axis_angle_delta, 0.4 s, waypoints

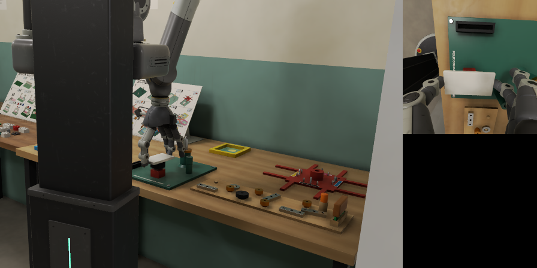R 342 18 882, 0 1 -100, 97 -26 0, 104, tips 0 -66 176, 30 95 176, 0 61 178, -30 95 176. Base. Camera -848 -532 1267, 92 31 -22, 33 -94 5

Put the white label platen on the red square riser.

position: 0.0 0.0 -0.7; rotation: 0.39 -0.63 -0.67 0.1; gripper: 8.9; thumb: 0.0 2.0 0.0; index: 0.0 0.0 0.0; middle: 0.0 -3.0 -0.3; ring: 0.0 0.0 0.0
base: 0.0 0.0 0.0
